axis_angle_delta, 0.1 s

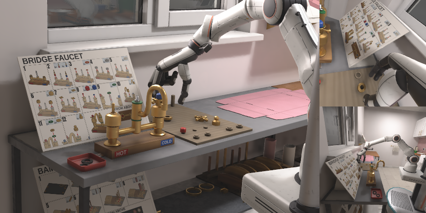R 759 136 90, 0 1 -100, 46 89 1, 55, tips 21 28 177, 34 105 178, 9 104 178, -14 57 94, -30 55 85. Base. Camera -927 921 559, 88 -39 -26, -39 -92 4

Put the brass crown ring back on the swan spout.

position: -0.2 0.3 -1.4; gripper: 4.5; thumb: 0.0 0.5 0.0; index: 0.0 -0.6 0.0; middle: 0.0 -0.5 0.1; ring: 0.0 0.0 0.0; little: 0.0 0.0 0.0
base: 0.0 0.0 0.0
